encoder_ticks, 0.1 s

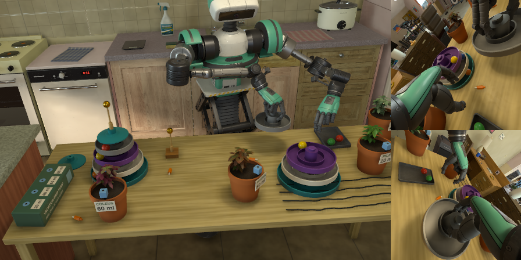R joints 98 27 -98 121 -128 66 -111, 398 70 174, 1 0 -100, 82 57 1, 39, tips 15 19 124, 23 72 125, 6 74 125, -10 41 57, -22 41 52. L joints 35 53 -23 102 78 -74 -29, 506 246 144, 0 0 -100, -59 80 0, 55, tips 15 -12 125, 23 -82 125, 6 -82 126, -10 -40 66, -21 -39 59. Torso joints 266. Base. Camera 1609 -597 918, -83 21 -51, 27 96 -5
3159,2359,930,3428,596,2799,785,39,15,19,124,23,72,125,6,74,125,-10,41,57,-22,41,52,2451,2646,1790,3206,2934,1201,1717,55,15,-12,125,23,-82,125,6,-82,126,-10,-40,66,-21,-39,59,266,0,0,2048

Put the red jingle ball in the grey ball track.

3183,2444,944,3428,651,2779,715,24,19,59,110,22,52,120,6,52,117,-10,42,57,-21,41,51,2355,2716,1846,3232,2933,1268,1772,55,15,-11,125,23,-82,125,6,-82,126,-10,-40,66,-21,-39,59,265,0,0,2048
